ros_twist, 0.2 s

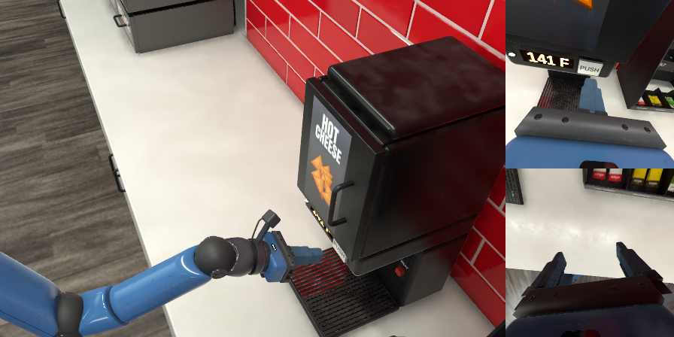R 680 -215 1144, 6 0 -100, 30 -95 2, 94. L 726 102 1182, 92 -10 -37, -8 -99 6, 0. Camera 370 -398 2008, 29 66 -69, 92 -40 0

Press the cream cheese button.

right_twist: {linear: {x: 0.000, y: 0.000, z: 0.000}, angular: {x: 0.00, y: 0.00, z: 0.00}}
right_gripper: {position: 0.094}
left_twist: {linear: {x: 0.020, y: 0.000, z: -0.001}, angular: {x: 0.00, y: 0.00, z: 0.00}}
left_gripper: {position: 0.000}
